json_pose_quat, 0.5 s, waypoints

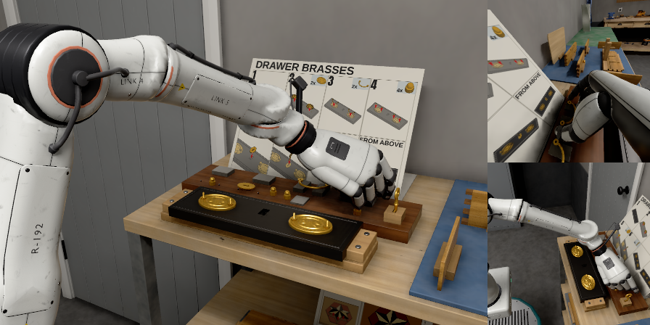R 742 -202 49, 60 0 -80, 0 -100 -1, 53, tips 21 15 177, 21 118 178, 9 62 106, -14 57 94, -30 55 85. Base. Camera -158 -458 471, 80 47 -37, 50 -87 -3
{"arm": {"position": [0.742, -0.202, 0.049], "rotation": [0.002, -0.949, 0.001, -0.316], "gripper": 0.053, "thumb": [0.021, 0.015, 0.177], "index": [0.021, 0.118, 0.178], "middle": [0.009, 0.062, 0.106], "ring": [-0.014, 0.057, 0.094], "little": [-0.030, 0.055, 0.085]}, "base": [0.000, 0.000, 0.000]}

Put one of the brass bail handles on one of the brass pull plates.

{"arm": {"position": [0.742, -0.203, 0.045], "rotation": [0.004, -0.948, 0.001, -0.317], "gripper": 0.054}, "base": [0.000, 0.000, 0.001]}
